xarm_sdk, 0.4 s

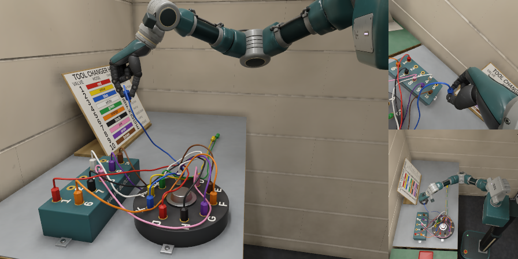R 627 -47 265, -4 4 -100, 95 31 -2, 3, tips 17 34 124, 16 59 126, 6 45 63, -10 43 56, -22 42 51. Base. Camera 223 578 404, 31 -90 -32, -95 -32 1
arm.set_servo_cartesian([626.7, -46.9, 264.9, -178.6, -3.1, 107.9])
arm.set_gripper_position(27)
arm.move_thumb(16.5, 34.3, 124.2)
arm.move_index(15.6, 59.4, 125.9)
arm.move_middle(6.2, 45.4, 62.8)
arm.move_ring(-10.1, 42.8, 55.7)
arm.move_little(-21.8, 41.6, 50.9)
base.move(0.0, 0.0, 0.0)

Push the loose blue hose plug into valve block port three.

arm.set_servo_cartesian([647.2, 41.8, 232.3, -179.3, -19.8, 105.7])
arm.set_gripper_position(0)
arm.move_thumb(16.5, 49.3, 119.2)
arm.move_index(18.5, 44.4, 120.9)
arm.move_middle(6.1, 45.4, 62.8)
arm.move_ring(-10.3, 43.1, 55.3)
arm.move_little(-21.4, 41.5, 51.4)
